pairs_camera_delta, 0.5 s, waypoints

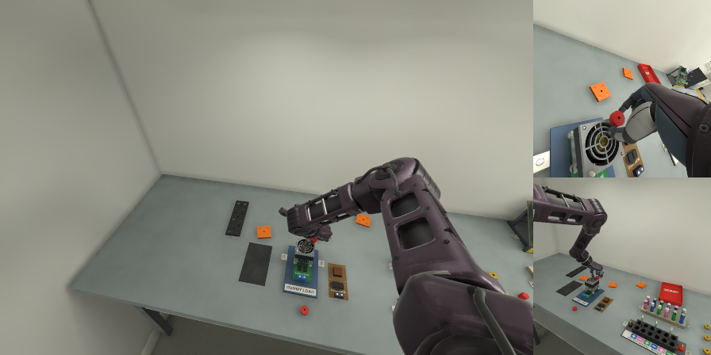R 160 204 752, 0 76 65, 84 -35 41, 18, tips 13 18 104, 13 60 105, 6 37 55, -9 36 49, -18 34 44. Base. Camera 759, 0 -75 -66

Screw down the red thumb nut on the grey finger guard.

position x=+0 y=-2 z=+1 rotation rx=+0.7 ry=-51.3 rz=-44.5 grip=+1 thumb thumb_x=+0 thumb_y=+0 thumb_z=+0 index index_x=+0 index_y=+0 index_z=+0 middle middle_x=+0 middle_y=-1 middle_z=+7 ring ring_x=+0 ring_y=-2 ring_z=+3 little little_x=+0 little_y=-2 little_z=+3 | base forward=+0 left=+0 turn_left=+0.0
